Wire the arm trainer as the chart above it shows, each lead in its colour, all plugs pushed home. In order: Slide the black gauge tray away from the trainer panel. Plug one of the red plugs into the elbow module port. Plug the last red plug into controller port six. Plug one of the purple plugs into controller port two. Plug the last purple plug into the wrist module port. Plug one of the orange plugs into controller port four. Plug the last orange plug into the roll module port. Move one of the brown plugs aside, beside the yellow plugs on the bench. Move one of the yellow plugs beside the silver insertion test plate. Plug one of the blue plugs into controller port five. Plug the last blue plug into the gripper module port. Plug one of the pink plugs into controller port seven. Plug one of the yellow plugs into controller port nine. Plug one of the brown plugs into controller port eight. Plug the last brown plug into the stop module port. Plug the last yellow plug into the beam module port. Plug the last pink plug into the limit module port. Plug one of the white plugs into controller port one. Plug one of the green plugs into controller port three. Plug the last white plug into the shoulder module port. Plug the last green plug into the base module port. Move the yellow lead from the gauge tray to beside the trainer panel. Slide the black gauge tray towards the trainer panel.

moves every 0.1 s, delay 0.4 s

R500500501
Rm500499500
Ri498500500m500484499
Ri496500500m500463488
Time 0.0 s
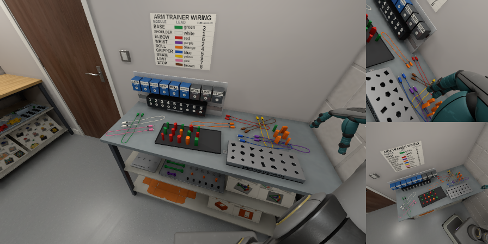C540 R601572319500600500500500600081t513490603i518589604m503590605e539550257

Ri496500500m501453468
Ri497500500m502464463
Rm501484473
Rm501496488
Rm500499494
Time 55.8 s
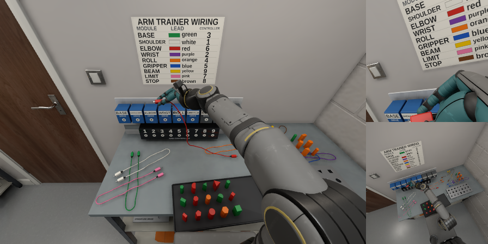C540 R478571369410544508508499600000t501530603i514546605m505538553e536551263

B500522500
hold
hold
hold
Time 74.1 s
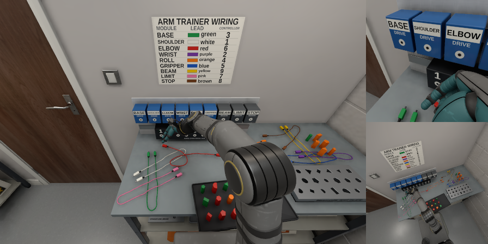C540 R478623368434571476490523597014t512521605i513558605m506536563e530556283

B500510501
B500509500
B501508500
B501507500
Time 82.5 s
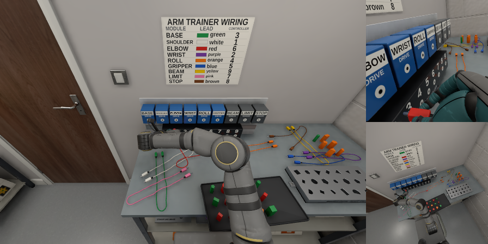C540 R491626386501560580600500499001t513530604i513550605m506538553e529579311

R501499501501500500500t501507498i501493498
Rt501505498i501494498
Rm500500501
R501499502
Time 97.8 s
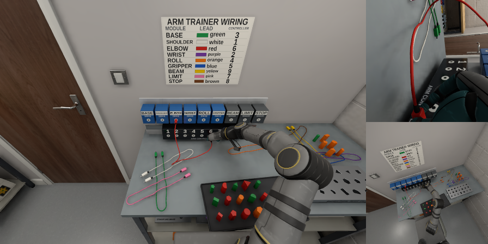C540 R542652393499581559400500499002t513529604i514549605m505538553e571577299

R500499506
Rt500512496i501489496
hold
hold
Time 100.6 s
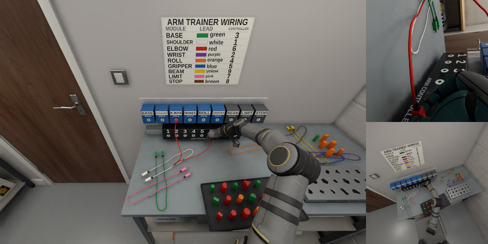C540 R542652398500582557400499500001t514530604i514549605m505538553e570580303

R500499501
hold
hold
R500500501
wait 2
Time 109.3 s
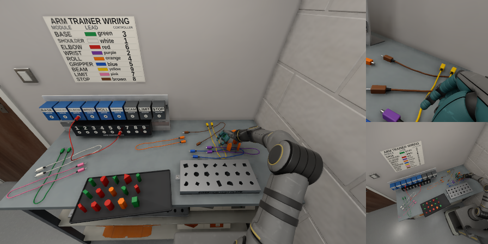C540 R553654390441581498497500600013t513521605i513557606m506536562e568576300

hold
hold
R492504501
R484508501
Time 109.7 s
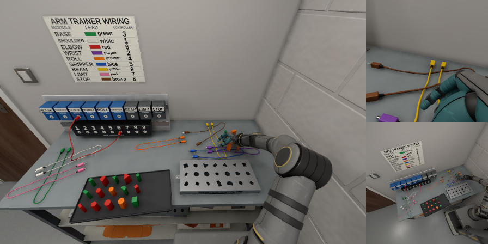C540 R554655389436576504506500600013t513521605i513557606m506536562e570576299

R475513501500499500500
R472515501
R475516501
R480517501
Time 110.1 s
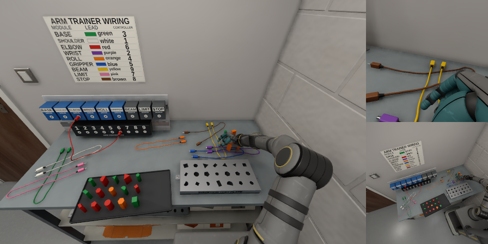C540 R553655390436577504506500600013t513521605i513557606m506536562e570576299

R487516501
R492514500
R495509500
hold
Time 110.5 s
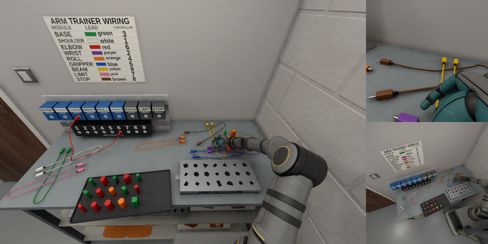C540 R544661390436576503505500600013t513521605i513557606m506536562e570578301

hold
hold
hold
Rt498499500
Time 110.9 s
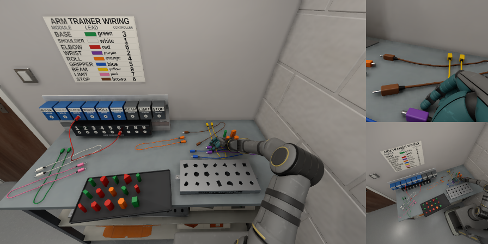C540 R541664390436577503505500600013t514521605i513557606m506536562e571580302

Rt499505500i500494500
hold
Rt499505500i500493500
Rt499506500i501493500
Rt499506500i501493500
Rt498507499i501493499
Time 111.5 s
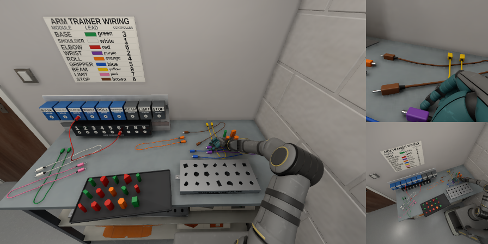C540 R541664390436577503505500600011t514522605i513555606m506536562e571580303

hold
Rt499512496i502489496m500500499
Rt499517494i502484494m500500497
Rt499519494i502484494
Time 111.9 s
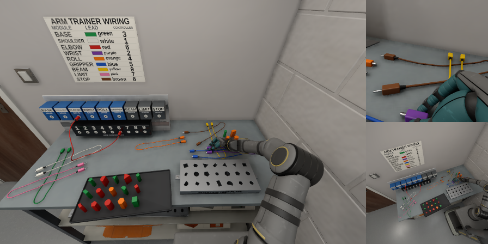C540 R541664390436576503505500600004t515525606i514548606m506536562e571580303

Ri503484494m500500497
Rm500500497
hold
hold
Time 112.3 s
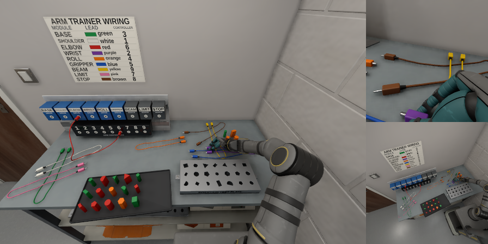C540 R541664390436576503505500600003t515526605i513546606m506537560e571580303

Rm500500497
R501496501500499501500t500520493i503482492
R502487502500499503500t500521493i503481492
R504479503500498507500m500501498
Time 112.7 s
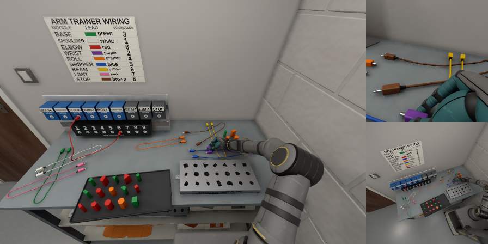C540 R541664390436576503505500600003t515526605i514546606m506537557e571580303

R505476503501498510500
R507479503501498512500
R507483503500497514500
R508485503500497514500
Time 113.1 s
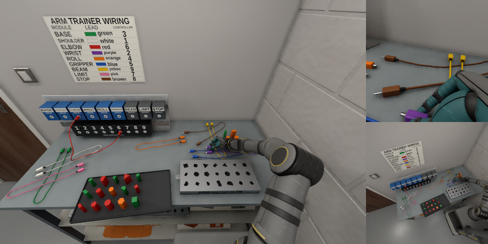C540 R542661390433575503504500600002t514527605i513546606m506537554e570579302

R509485503500498515500
R510484503500498514500
R510483502500499515500
R511481501500499514500
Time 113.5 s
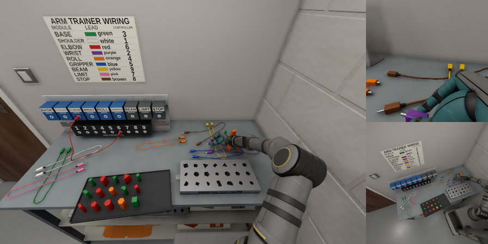C540 R543655391425566501502500600002t514527605i513547606m506538553e572580301

R513479501500500515500
R515476501500501514500
R517475500500501514500
R517475500500502513500
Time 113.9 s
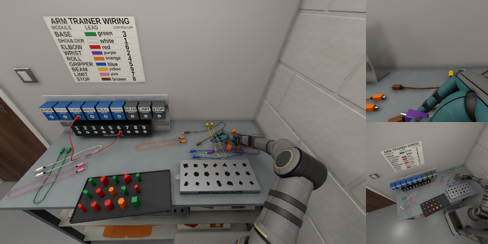C540 R546649392414551500499500600002t514527605i513547606m506538553e576584302

R516477500500502512500
R513482500500502510500
R508489500
hold
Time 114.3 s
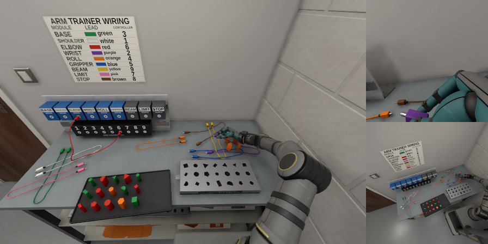C540 R551641392407537501501500600002t514527605i513547606m506538553e578586300

hold
hold
hold
hold
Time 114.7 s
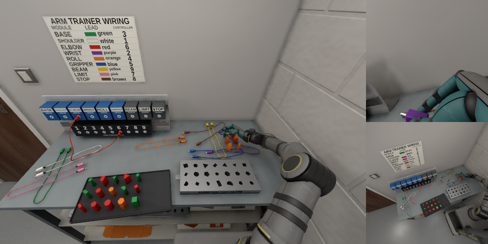C540 R554636392404529502502500600002t514527605i513547606m506538553e580587299

R505491500500501503500
R511482499500502507500
R517472498500503510500
R519467497501504511500
R520465493501506510500
R519465489501507509500
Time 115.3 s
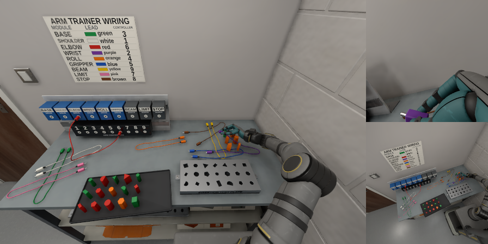C540 R556634392404526503503500600002t514527605i513547606m506538553e580586299

R517466484501507509500
R514465481501507508500
R510465479501505508500
R507464479501503508500
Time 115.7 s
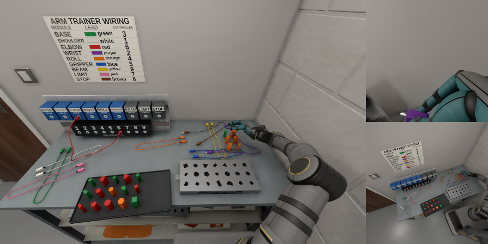C540 R561624391402516508508500600002t514527605i513547606m506538553e582585296

R503464479501501508500
R501464480501500508500
R499464480501500509500
R499464481501499509500
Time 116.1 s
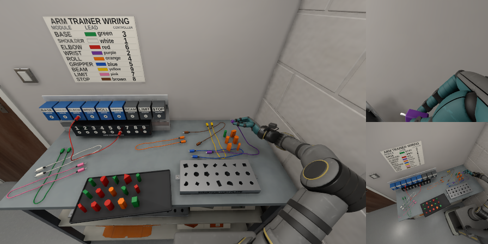C540 R565612385401507515515500599002t514527605i513547606m506538553e582577288

R498463481501499509500
R498463482502499508500
R497462483501499508500
R496461486501499507500
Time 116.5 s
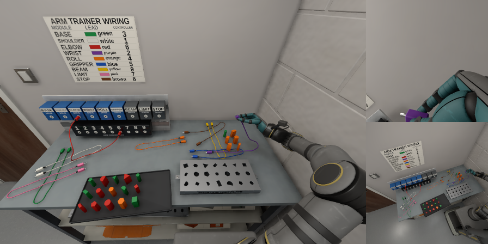C540 R566600378401498516516500599002t514527605i513547606m506538553e579570282

R496460489501499506500
R496460492501499504500
R496463495501499503500
R496468498
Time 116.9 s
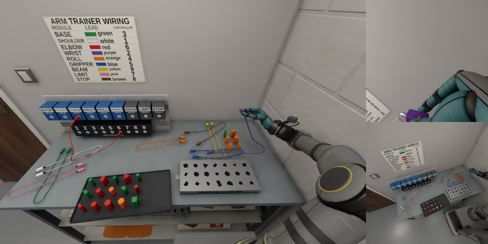C540 R565588372402489516516500599002t514527605i513547606m506538553e575564276

R497479499
R498489500500500501500
hold
hold
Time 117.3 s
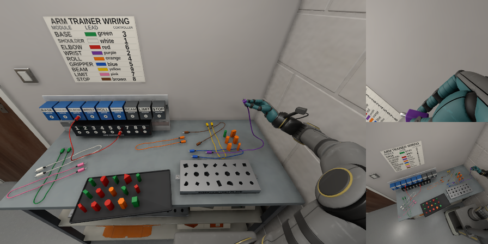C540 R563574369402484515515500599002t514527605i513547606m506538553e569559272

hold
hold
hold
hold
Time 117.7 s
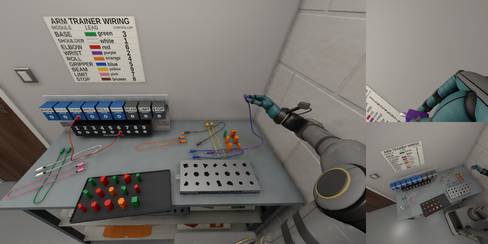C540 R563571369403483515515500599002t514527605i513547606m506538553e567559272

hold
hold
hold
hold
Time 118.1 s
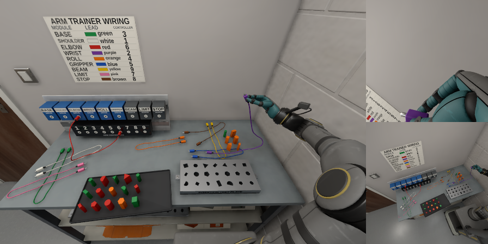C540 R563571369403483515515500599002t514527605i513547606m506538553e567559272

hold
hold
hold
hold
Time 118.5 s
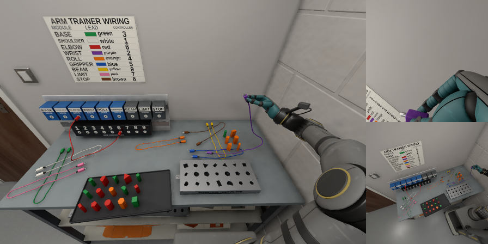C540 R563571369403483515515500599002t514527605i513547606m506538553e567559272

hold
hold
hold
R500487501
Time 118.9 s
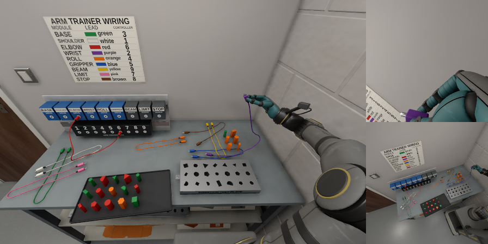C540 R563571369403483515515500599002t514527605i513547606m506538553e567559272

R499474501
R495458502
R491449502
R487443503
R484441504
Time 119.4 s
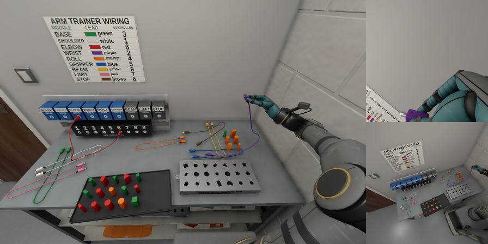C540 R563570369403483515515500599002t514527605i513547606m506538553e567559272

R482442504
R480443504500500501500
R478443504
R477444504
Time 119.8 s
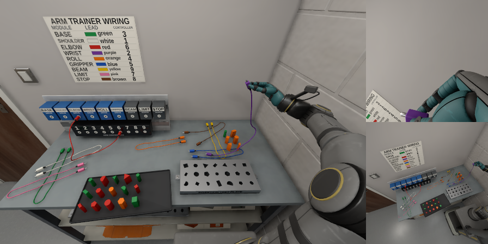C540 R560553370402483514515500599002t514527605i513547606m506538553e561556270

R476444503501500501500
R475445503501500502500
R472446503
R469449503500500502500
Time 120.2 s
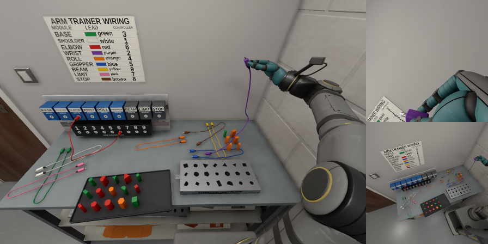C540 R554534371402483514514500599002t514527605i513547606m506538553e557555271

R462456504
R455466504
R448480506500500499500
R443493506500499497500
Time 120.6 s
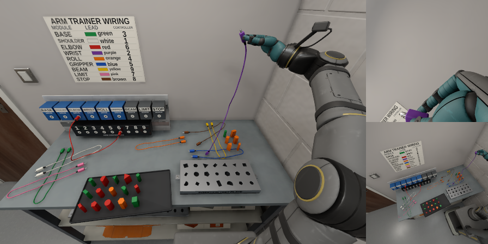C540 R546519372403482514514500599002t514527605i513547606m506538553e556555273

R441502506499499495500
R441508506499500493500
R442511507499500491500
R442512507499500490500
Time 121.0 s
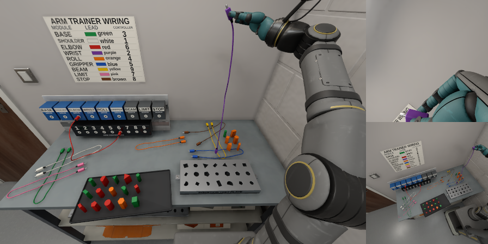C540 R530506374403482514514500599002t514527605i513547606m506538553e552554275

R443515508499500489500
R444518509498501488500
R447522509498501486500
R449527510498502486500
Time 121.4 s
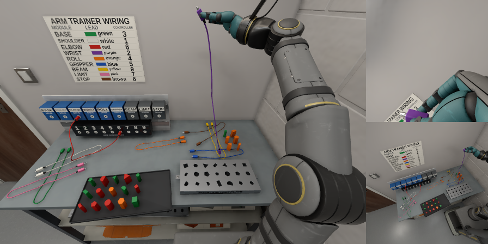C540 R511509376401490513513500599002t514527605i513547606m506538553e548554276

R453532511498502485500
R455536511498503485500
R458539510498504485500
R461542510498504485500
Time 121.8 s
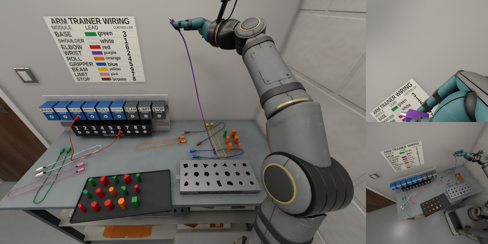C540 R492515379401504513513500599002t514527605i513547606m506538553e544554279

R465545510497505485500
R467548510497505484500
R470549510497506484500
R473551510497506484500
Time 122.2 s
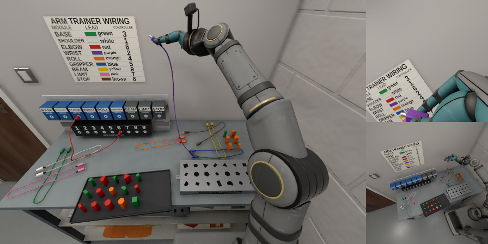C540 R478528383404521516517500599002t514527605i513547606m506538553e540555282

R476552511496506485500
R478553511496506485500
R480554511496506485500
R483553510496507485500
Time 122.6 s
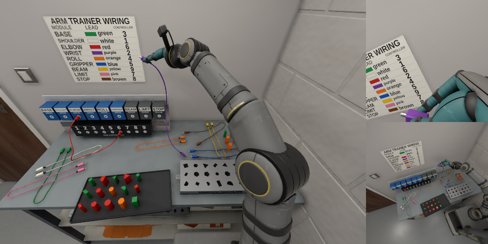C540 R467544386410538521522500598002t514527605i513547606m506538553e535556285

R487547509496506486500
R491537507497505489500
R495524505498503493500
hold
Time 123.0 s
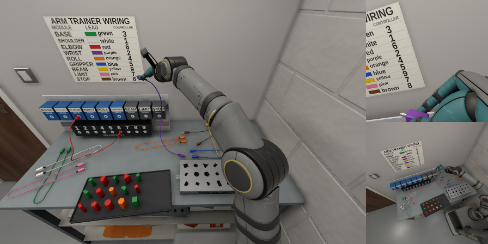C540 R460562390419553524528500596002t514527605i513547606m506538553e529559288

hold
hold
hold
hold
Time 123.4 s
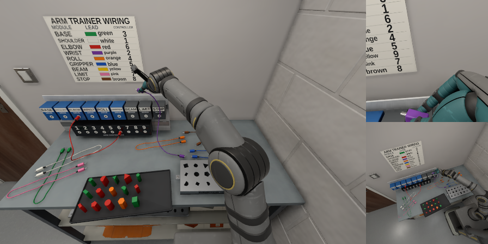C540 R457574392427563526533500594002t514527605i513547606m506538553e525561290

hold
R502499500
hold
hold
R502499500
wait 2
B500502500
B500508500
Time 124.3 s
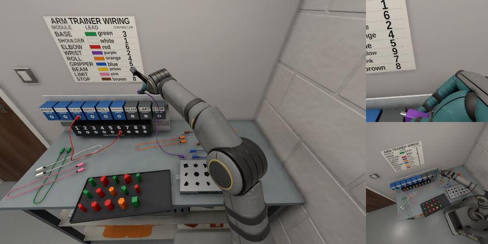C540 R457575392427564526534500594002t514527605i513547606m506538553e525560290

B500517500
B501527500
B501537500
B501545501
B501553501
